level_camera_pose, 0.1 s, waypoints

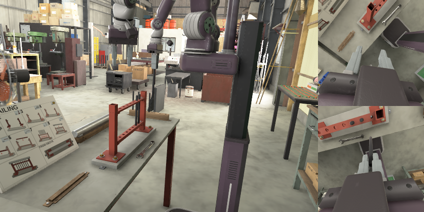R -18 101 1308, -1 100 1, 36 -1 93, 11. L -132 55 855, -8 94 34, 97 0 25, 42. Base. Camera 527, 1 24 97, 100 -5 0
R495525577499600501536499593011 L467514464492594534597500525042 B500500500

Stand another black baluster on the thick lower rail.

R483520562499600500538501593000 L467514464492594533597500524042 B499500500
